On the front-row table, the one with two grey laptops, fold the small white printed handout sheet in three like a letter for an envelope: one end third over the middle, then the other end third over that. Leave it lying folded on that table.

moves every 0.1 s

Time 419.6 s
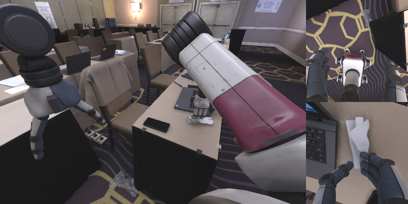C533 R563615395501599516490516402015t500483645i523515647m500515647r477515647e520511336 L447561310500600500580500560126t500576645i523426647m500426647r477426647e405497242

R498512503501499500500t500505498i500498499m500498499r500498499
R499512504t500501500i500499500m500499500r500499500
R500512504500500500500t500501500i500499500m500499500r500499500
R500512502499500500500
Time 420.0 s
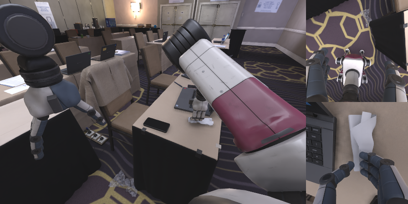C533 R563620396501599517491517402012t500485645i523514646m500514647r477514646e521515338 L447561310500600500580500560126t500576645i523426647m500426647r477426647e405497242

R499512501498501500500
R500513500497502500500
hold
R501507501499500500500
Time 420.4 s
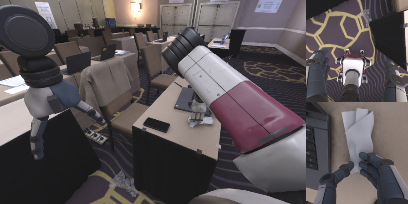C533 R563623396501599514489514402010t500484645i523513646m500512645r477513646e521519339 L447562310500600500580500560126t500576645i523426647m500426647r477426647e405497243

Rm500503502
Rm500504502
Ri500501501m500505502r500502501
hold
Rm500505502
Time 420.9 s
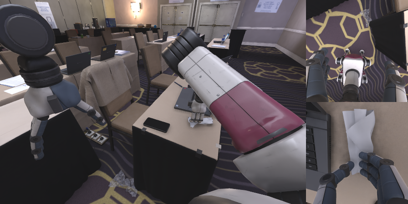C533 R563624396501599513489513402011t500484645i523513646m500512646r477513646e521519339 L447561310500600500580500560126t500576645i523426647m500426647r477426647e405497242

Ri500501501m500505502
Rt500499500i500502501m500505502r500503501
R501496499501500500500t500498500i500503501m500507502r500504501
R501486498502499500500t500499500m500506502r500503501
R502479499501498500500t500497500i500505501m500509501r500505501
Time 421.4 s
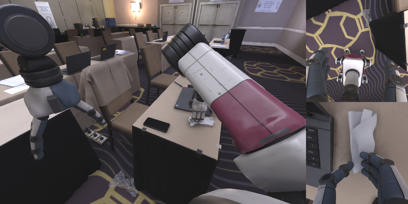C533 R563620396501599515490515402017t500483645i523516647m500518648r477516647e521517338 L447561310500600500580500560126t500576645i523426647m500426647r477426647e405497242

R503477499498498500500t500499500i500501500m500501500r500500499
R505481500496499500500t500496500i500504499m500502498r500503499
R505484501495499500500t500499500i500499499m500496498r500499499
R506487500495499500500t500494500i500505500m500503499r500505500
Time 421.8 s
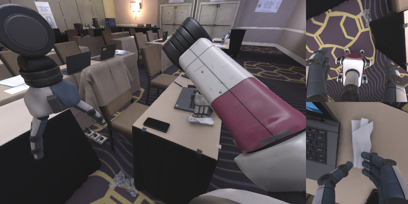C533 R565612396501600510492510401020t500481645i523518647m500519647r477518647e521514337 L447561310500600500580500560126t500576645i523426647m500426647r477426647e405497242

R507489499496499501500t500498500i500501500m500499500r500501500
R508492499497499501500t500493500i500506500m500506500r500506500
R507493499498500500500t500498500i500501500m500501500r500501500
R508494498498500500500t500493500i500507500m500507500r500507500
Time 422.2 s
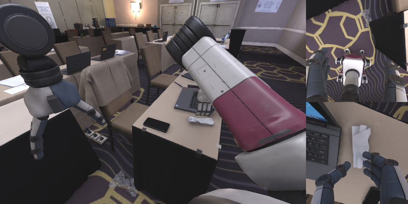C533 R567609395500600506493506400028t500476645i523522647m500522647r477522647e523513338 L447561310500600500580500560126t500576645i523426647m500426647r477426647e405497242

R508495498498500500500t500498500i500502500m500502500r500501500
R509496498498500500500t500493500i500507500m500507500r500507500
R509496498t500498500i500501500m500501500r500501500
R509496498499500500500t500493500i500507500m500507500r500507500
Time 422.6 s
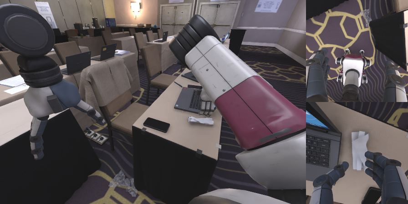C533 R571607394500600503493503400038t500471645i523527647m500527647r477527647e526512338 L447561310500600500580500560126t500576645i523426647m500426647r477426647e405497242

R508496498498500500500
R506497499
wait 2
R500500500
hold
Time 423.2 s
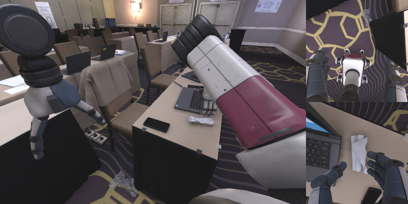C533 R574606394500600502493502400048t500467645i523532647m500532647r477532647e527512339 L447561310500600500580500560126t500576645i523426647m500426647r477426647e405497242

R498501500t500498500i500502500m500502500r500502500
R492504500499503500500e498501500
R486506500498506500500t500496500i500504500m500504500r500504500
R483507501497507500500
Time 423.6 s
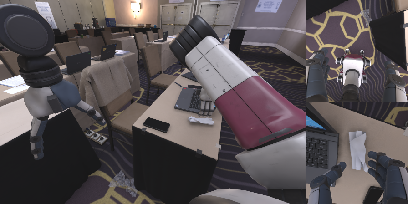C533 R571607394500600500489500401051t500465645i523534647m500534647r477533647e526513338 L447561310500600500580500560126t500576645i523426647m500426647r477426647e405497242

R483508501497507501500t500496500i500504500m500504500r500504500
R483508500497506501500t500496500i500503500m500503500r500504500
R484508500498506501500t500495500i500504500m500504500r500504500
R484511501498505501500
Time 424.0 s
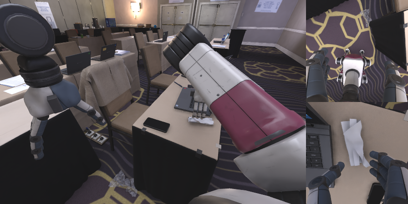C533 R563611394499600496478496403061t500460645i523538647m500538647r477538647e522517339 L447561310500600500580500560126t500576645i523426647m500426647r477426647e405497242

R486514501498504501500r500502500
R491518500498503500500
R495520500t500502500i500499500m500499500r500499500
R498522500499500500500t500501500i500499500r500499500
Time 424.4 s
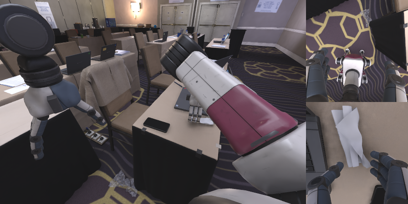C533 R559619394498600494475493403063t500459645i523539647m500539647r477539647e520522340 L447561310500600500580500560126t500576645i523426647m500426647r477426647e405497242

R500521500499500501500
R501513501
hold
hold
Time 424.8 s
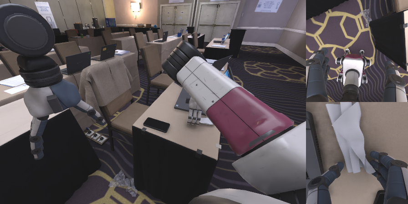C533 R559623394497600493475492403062t500459645i523539647m500538647r477539647e522526341 L447561310500600500580500560126t500576645i523426647m500426647r477426647e405497242

hold
Rt500501500i500499500m500499500r500499500
R500500501499501500500t500502500
R500499502t500506499i500497499m500497499r500497499
R501500503498501500500t500501500i500499500m500499500r500499500
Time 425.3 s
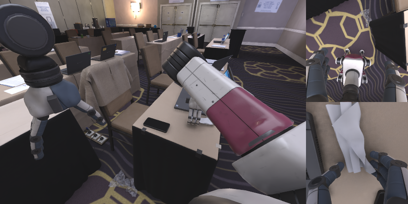C533 R559623394497600492474492404060t500460645i523538647m500538647r477538647e522526341 L447561310500600500580500560126t500576645i523426647m500426647r477426647e405497242

R501500503498500501500t500504500i500497500m500497500r500497500
R501500503498501501500t500503500i500497500m500497500r500497500
R500499503497501501500t500505500i500495500m500495500r500495500
R501499503497501500500t500505500i500495500m500495500r500495500
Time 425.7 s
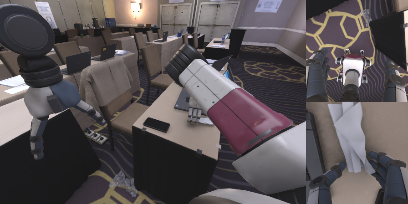C533 R560623396496599489473488404052t500465645i523534646m500534646r477534646e524528342 L447561310500600500580500560126t500576645i523426647m500426647r477426647e405497242

R501500503497501501500t500505500i500495500m500495500r500495500
R500500504496500501500t500505500i500495500m500495500r500495500
R500500504495500502500t500505500i500495500m500495500r500495500
R501500504494500502500t500505500i500495500m500495500r500495500
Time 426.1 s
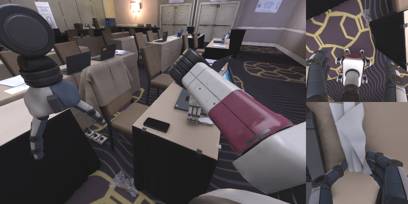C533 R560623397495598483473482405042t500470645i523529647m500529647r477529647e528532344 L447561310500600500580500560126t500576645i523426647m500426647r477426647e405497242

R501499504493500502500t500505500i500495500m500495500r500495500
R501499505492500503500t500505500i500495500m500495500r500495500
R501500504492500503500t500502500i500499500m500499500r500499500
R501500504493500502500t500505499i500498500m500498500r500498500
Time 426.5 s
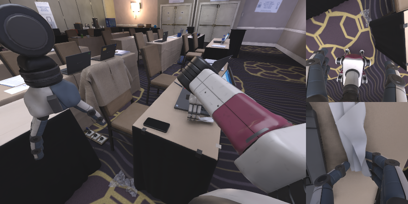C533 R560622399491596472474470408032t500475645i523524647m500524647r477524647e536538347 L447561310500600500580500560126t500576645i523426647m500426647r477426647e405497242

R500500504495499502500t500509498i500496499m500496499r500496499
R501500503497499501500t500509497i500495499m500495499r500495499
R501501502t500508498i500495499m500495499r500495499
R500501502502499500500i500496499m500496499r500496499
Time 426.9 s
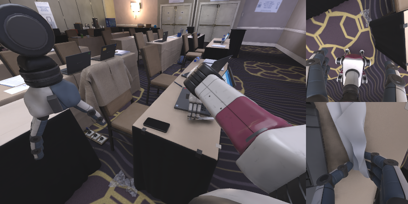C533 R560622400491594467475465410020t500482643i523520646m500520646r477520646e541543348 L447561310500600500580500560126t500576645i523426647m500426647r477426647e405497242

R500501502505499499500t500504500
R500501501511499497500t500503500i500497500m500497500r500497500
R499502500516499496500
R499501498518499495500t500503499i500497500m500497500r500498500
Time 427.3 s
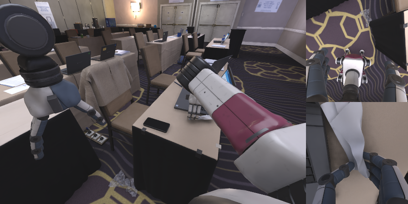C533 R560623401494598481476480405015t500485643i523517646m500517646r477517646e532535346 L447561310500600500580500560126t500576645i523426647m500426647r477426647e405497242

R500501497519500495500i500497500m500497500r500497500
R499502496519500495500t500504499
R499502496517500495500i500497499m500497499e479476487
R500501497510500496500r500497499e489485492
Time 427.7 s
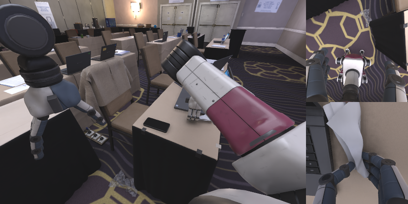C533 R560624400500600507475507403012t500486643i523515646m500516646r477515646e521524340 L447561310500600500580500560126t500576645i523426647m500426647r477426647e405497242

R501501499504500498500t500504499i500497499m500497499
Rm500497500
Rr500498500
hold
